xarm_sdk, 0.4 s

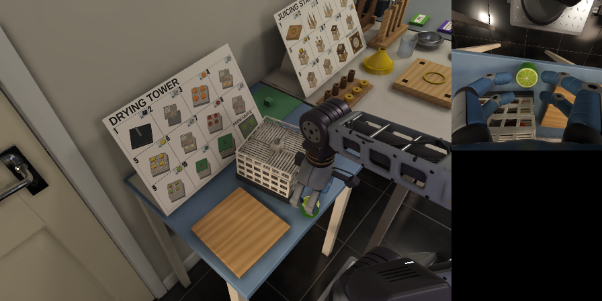R 515 -38 854, 1 1 -100, -16 99 0, 42, tips 18 -29 131, 18 29 131, -18 28 130, -18 -28 130. Camera 301 393 1538, 52 -44 -73, -71 -70 -9
arm.set_servo_cartesian([515.4, -38.2, 854.3, 179.8, 0.4, -171.1])
arm.set_gripper_position(282)
arm.move_thumb(18.2, -29.0, 130.7)
arm.move_index(18.4, 28.9, 130.9)
arm.move_middle(-18.4, 28.3, 130.3)
arm.move_ring(-18.4, -28.3, 130.4)

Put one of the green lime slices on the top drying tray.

arm.set_servo_cartesian([514.6, -37.5, 829.8, 179.8, 0.4, -171.1])
arm.set_gripper_position(270)
arm.move_thumb(18.2, -28.0, 130.7)
arm.move_index(18.4, 27.9, 130.9)
arm.move_middle(-18.4, 27.3, 130.3)
arm.move_ring(-18.4, -27.3, 130.4)
